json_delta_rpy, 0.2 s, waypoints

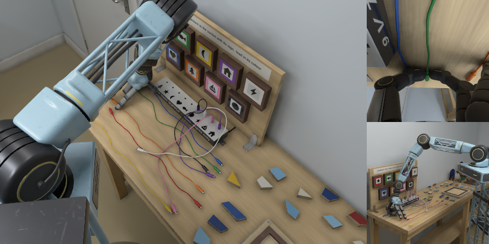R 763 -175 5, 24 25 -94, -62 78 5, 6, tips 0 -16 157, 30 125 156, 0 13 160, -30 125 157. Base. Camera -302 -284 1156, 60 -6 -80, -10 -99 0

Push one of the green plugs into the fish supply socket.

{"arm": {"position": {"x": -2.0, "y": 0.4, "z": -6.4}, "rotation": {"roll": 0.3, "pitch": 0.3, "yaw": -0.1}, "grip": 0.00, "thumb": {"thumb_x": 0.0, "thumb_y": 2.0, "thumb_z": 0.0}, "index": {"index_x": 0.0, "index_y": -4.0, "index_z": 4.0}, "middle": {"middle_x": 0.0, "middle_y": -5.0, "middle_z": -2.0}, "ring": {"ring_x": 0.0, "ring_y": -4.0, "ring_z": 3.0}}}
